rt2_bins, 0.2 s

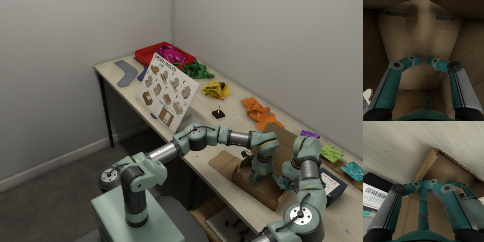R 617 -147 101, 7 8 -99, -16 98 7, 0, tips 0 -8 146, 6 4 145, -7 3 145. L 612 -32 17, 6 -3 -100, 73 69 2, 78, tips 0 17 146, 13 -3 145, -102 -42 129. Base. Camera -149 -433 984, 48 61 -63, 80 -60 3

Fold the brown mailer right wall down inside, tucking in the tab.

0 128 128 128 128 128 128 255 128 128 128 128 128 128 128 128 128 128 128 128 128 128 128 93 128 128 128 128 127 128 129 126 128 128 128 128
